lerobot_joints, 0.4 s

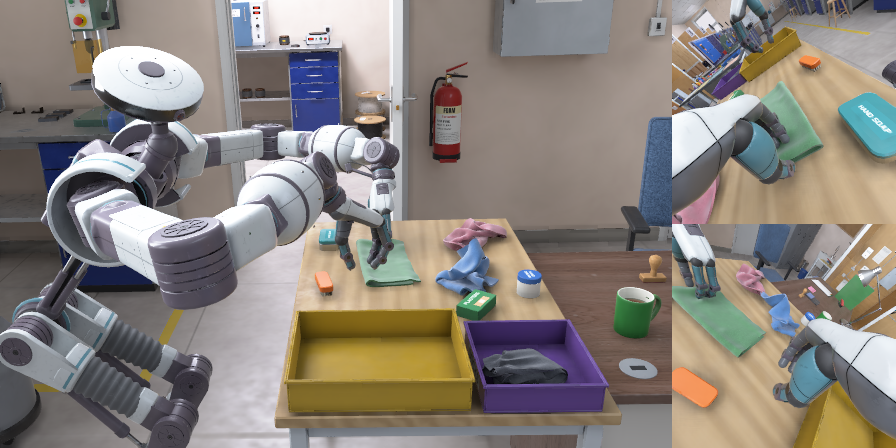R joints 140 58 -96 132 67 -69 61, 637 -124 125, 0 0 -100, 95 32 0, 31, tips 22 33 153, 30 84 154, 6 83 154. L joints 109 62 -73 103 113 -66 -52, 694 232 23, 1 -5 -100, -6 100 -5, 33, tips 22 -31 153, 30 -84 155, 6 -85 155. Torso joints 278. Base. Camera 621 -1490 757, -3 93 -37, 100 2 -3
{"right_j1.pos": 139.6, "right_j2.pos": 57.6, "right_j3.pos": -95.8, "right_j4.pos": 132.0, "right_j5.pos": 67.2, "right_j6.pos": -69.4, "right_j7.pos": 61.4, "right_grip.pos": 26, "right_thumb_x.pos": 21.5, "right_thumb_y.pos": 32.5, "right_thumb_z.pos": 153.1, "right_index_x.pos": 29.9, "right_index_y.pos": 83.6, "right_index_z.pos": 154.3, "right_middle_x.pos": 5.8, "right_middle_y.pos": 83.4, "right_middle_z.pos": 154.1, "left_j1.pos": 108.9, "left_j2.pos": 62.0, "left_j3.pos": -73.2, "left_j4.pos": 103.4, "left_j5.pos": 113.0, "left_j6.pos": -66.2, "left_j7.pos": -52.1, "left_grip.pos": 28, "left_thumb_x.pos": 21.6, "left_thumb_y.pos": -31.4, "left_thumb_z.pos": 153.2, "left_index_x.pos": 30.0, "left_index_y.pos": -84.5, "left_index_z.pos": 155.1, "left_middle_x.pos": 5.9, "left_middle_y.pos": -85.0, "left_middle_z.pos": 154.7, "t1.pos": 277.6, "forward.pos": 0.0, "left.pos": 0.0, "turn_left.pos": 0.0}

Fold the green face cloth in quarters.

{"right_j1.pos": 139.6, "right_j2.pos": 57.5, "right_j3.pos": -95.8, "right_j4.pos": 131.9, "right_j5.pos": 67.2, "right_j6.pos": -69.4, "right_j7.pos": 61.4, "right_grip.pos": 26, "right_thumb_x.pos": 21.2, "right_thumb_y.pos": 32.1, "right_thumb_z.pos": 153.4, "right_index_x.pos": 30.0, "right_index_y.pos": 83.4, "right_index_z.pos": 154.3, "right_middle_x.pos": 5.7, "right_middle_y.pos": 84.0, "right_middle_z.pos": 154.6, "left_j1.pos": 108.8, "left_j2.pos": 61.6, "left_j3.pos": -73.4, "left_j4.pos": 103.5, "left_j5.pos": 112.4, "left_j6.pos": -66.0, "left_j7.pos": -51.6, "left_grip.pos": 16, "left_thumb_x.pos": 21.7, "left_thumb_y.pos": -37.2, "left_thumb_z.pos": 153.2, "left_index_x.pos": 30.0, "left_index_y.pos": -73.8, "left_index_z.pos": 154.3, "left_middle_x.pos": 5.9, "left_middle_y.pos": -77.3, "left_middle_z.pos": 154.6, "t1.pos": 277.4, "forward.pos": -0.1, "left.pos": 0.0, "turn_left.pos": 0.0}
